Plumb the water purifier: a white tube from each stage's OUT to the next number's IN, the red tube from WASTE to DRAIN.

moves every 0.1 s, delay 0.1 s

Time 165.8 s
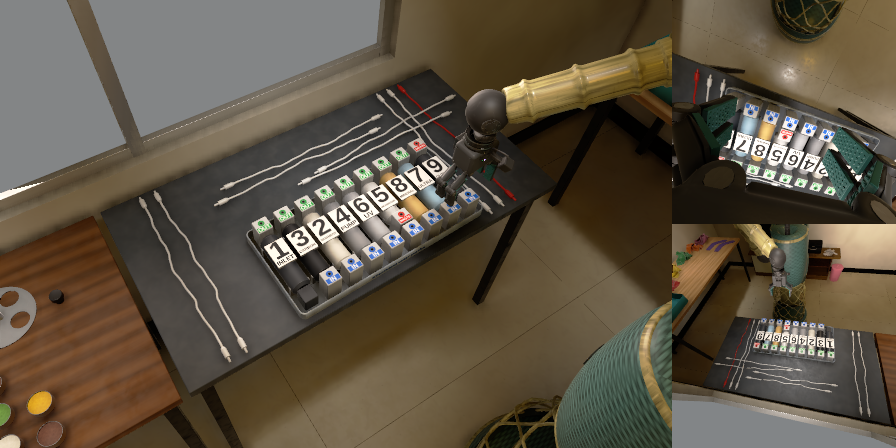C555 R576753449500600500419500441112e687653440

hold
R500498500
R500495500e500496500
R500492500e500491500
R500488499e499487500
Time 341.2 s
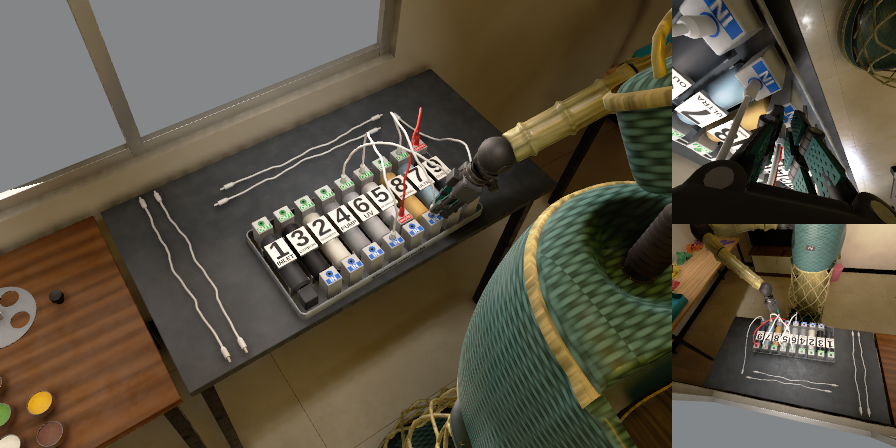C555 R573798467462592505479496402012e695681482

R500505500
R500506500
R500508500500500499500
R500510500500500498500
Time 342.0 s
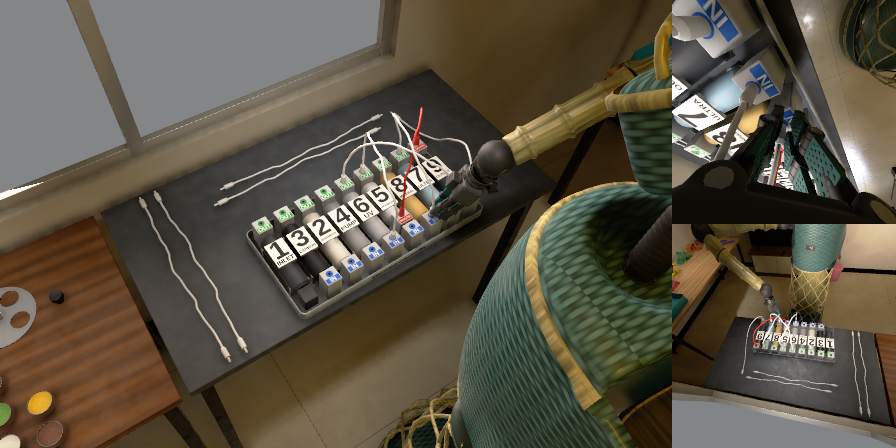C555 R573800467462592505479497402012e695683482

R501514500499500497500
R501515500
R501516500
R501517500
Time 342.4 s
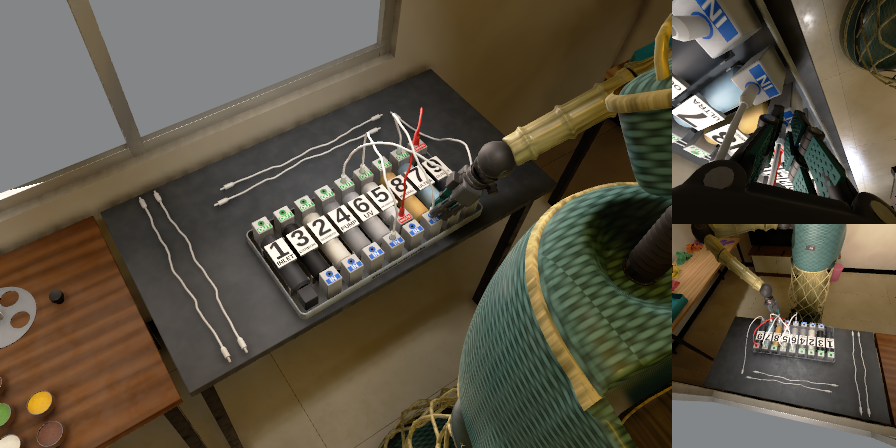C555 R573800467461592505479497402012e695683482

R500515500499500496500
R500516500
R500517500
R499501501500500500500
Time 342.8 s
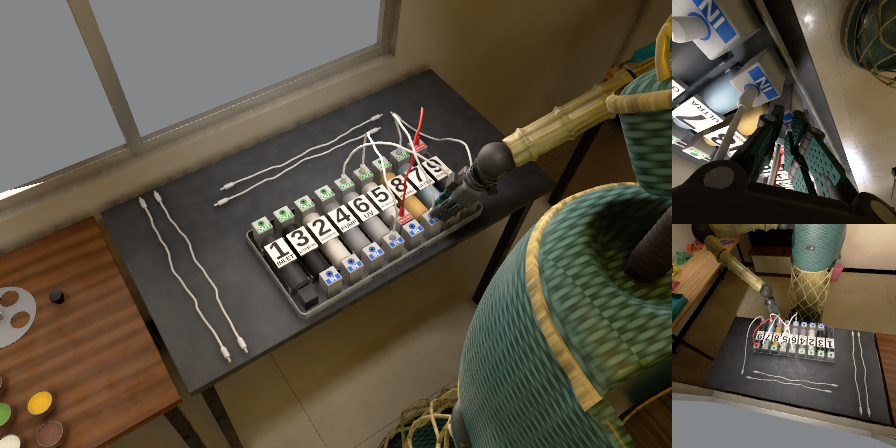C555 R573801467461592506479497402012e695684482

hold
hold
hold
hold
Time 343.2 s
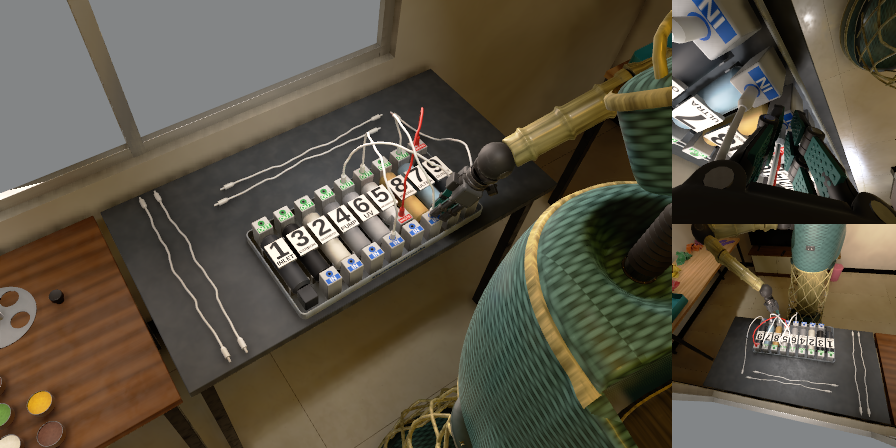C555 R573801467461592505479497402012e695684482

hold
R499499501
R499498501
hold
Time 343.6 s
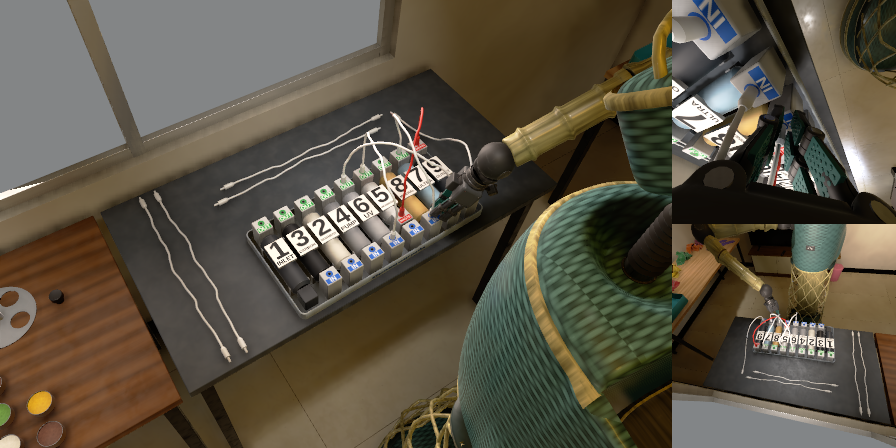C555 R573801467461592505479497402012e695683482

hold
R500500499
hold
hold
hold
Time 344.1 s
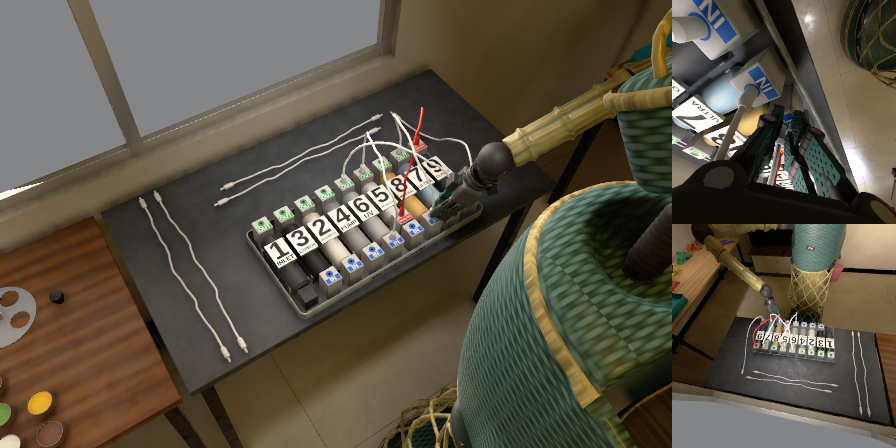C555 R573801467461592506479497402012e695684482

R500500500499500500514
hold
hold
hold
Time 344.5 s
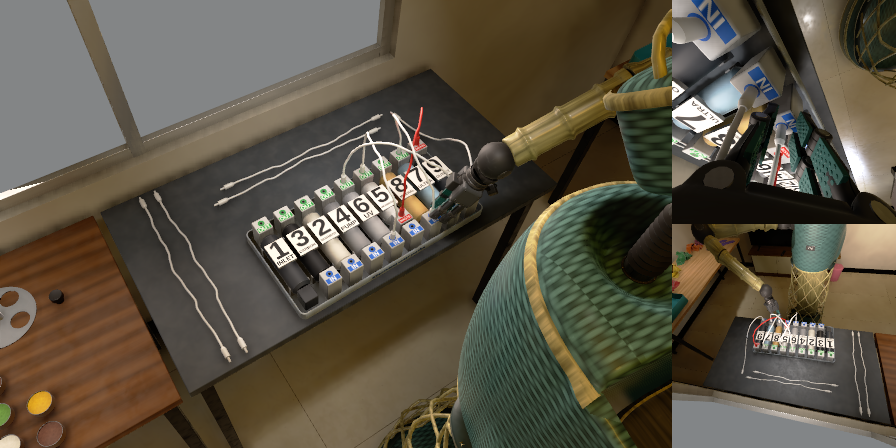C555 R573801467461592505479496402027e695683482

R500498500
R500495500
R503490500
R509484499
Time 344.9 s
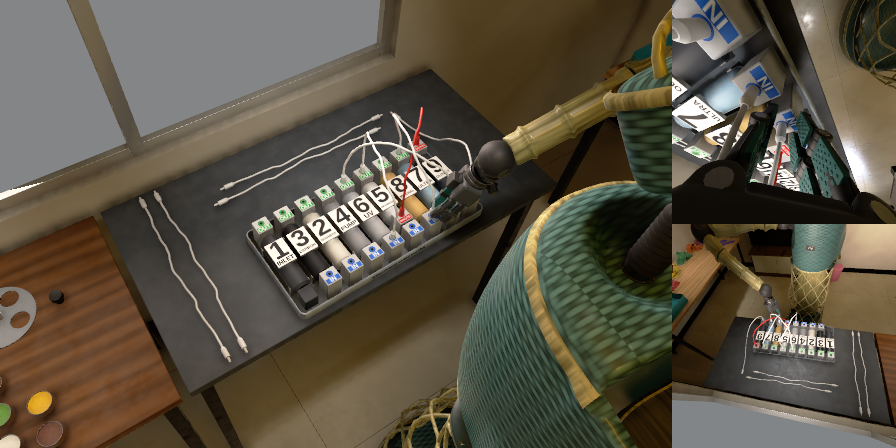C555 R574799467461592505479496402026e695683482

R514477498500501499503
R518470498500503498500
R519464503500507497500
R517459510499513495500e522479486
